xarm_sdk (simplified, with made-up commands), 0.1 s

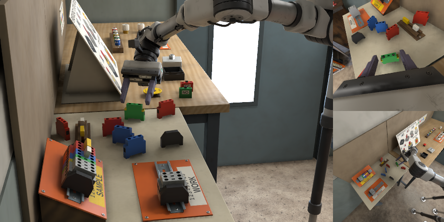R 791 63 58, 24 79 -56, 96 -29 0, 61. Base. Camera 811 1336 539, -8 -92 -38, -100 8 1
arm.set_servo_cartesian([791.5, 62.9, 57.8, -179.6, -55.6, 72.8])
arm.set_gripper_position(473)
base.move(0.0, 0.0, 0.0)

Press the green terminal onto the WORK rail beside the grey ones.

arm.set_servo_cartesian([792.4, 67.2, 51.5, -179.6, -55.6, 72.8])
